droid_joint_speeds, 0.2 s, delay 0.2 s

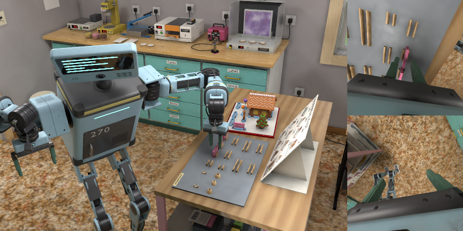R joints 34 115 16 127 123 -92 40, 328 -375 261, 0 0 -100, 0 -100 0, 110. L joints 105 83 -79 122 -92 90 -19, 392 407 71, 0 0 -100, -85 -52 0, 32. Torso joints 399. Base. Camera 1457 -499 1012, -74 47 -49, 56 83 -4

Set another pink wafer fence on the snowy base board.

[0.00, 0.00, 0.00, 0.00, 0.00, 0.00, 0.00, 0.00, 0.22, -0.01, -0.46, -0.02, -0.10, -0.22, 0.00, 0.71, 0.002, 0.000, 0.000, 0.00]
